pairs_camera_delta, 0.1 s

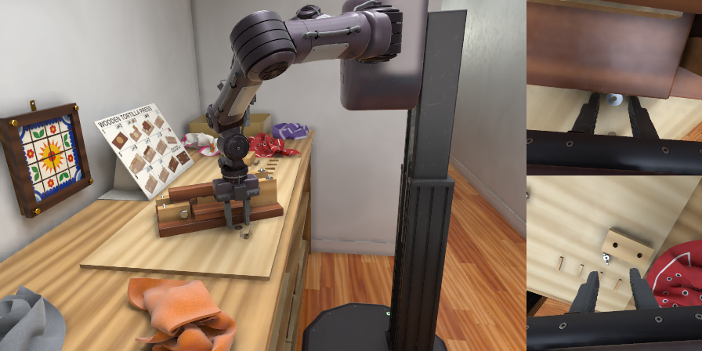R -70 -211 1467, 4 95 32, -32 -29 90, 38. L -66 122 980, 4 95 32, 94 -15 31, 36. Base. Camera 1279, -4 -95 -32

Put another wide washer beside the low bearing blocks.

R: position x=+0 y=+0 z=+0 rotation rx=+0.0 ry=+0.0 rz=+0.1 | L: position x=+1 y=+7 z=+2 rotation rx=+0.1 ry=+0.0 rz=+0.1 | base forward=+0 left=+0 turn_left=+0.0
